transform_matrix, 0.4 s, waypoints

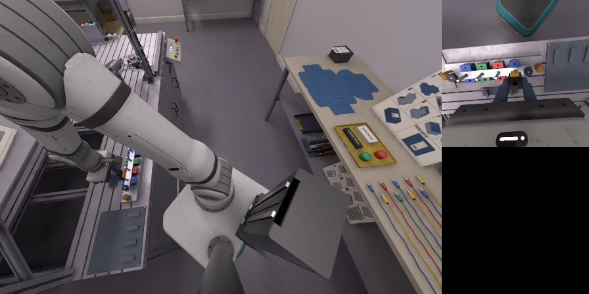R 430 182 133, 0 0 -100, -68 73 0, 27. Base. Camera -39 96 734, 28 -40 -87, -82 -57 0
matrix: -0.734 -0.679 -0.004 0.430 -0.679 0.734 0.000 0.182 0.003 0.003 -1.000 0.133; gripper: 0.027
base: 0.000 0.000 0.000

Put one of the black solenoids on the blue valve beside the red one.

matrix: -0.734 -0.679 -0.003 0.430 -0.679 0.734 0.000 0.182 0.002 0.003 -1.000 0.130; gripper: 0.000
